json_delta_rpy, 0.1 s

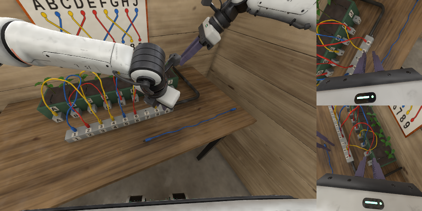R 633 -135 241, 21 54 -82, 97 -20 12, 23. L 446 -31 137, 42 -15 -90, -56 -82 -13, 24. Base. Camera 149 -3 468, 67 -3 -74, -5 -100 0

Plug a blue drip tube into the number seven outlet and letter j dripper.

{"right": {"position": {"x": -7.0, "y": -21.8, "z": 7.8}, "rotation": {"roll": -4.0, "pitch": 0.0, "yaw": 1.3}}, "left": {"position": {"x": -8.3, "y": 2.2, "z": 5.2}, "rotation": {"roll": 2.2, "pitch": 2.5, "yaw": -1.8}}}
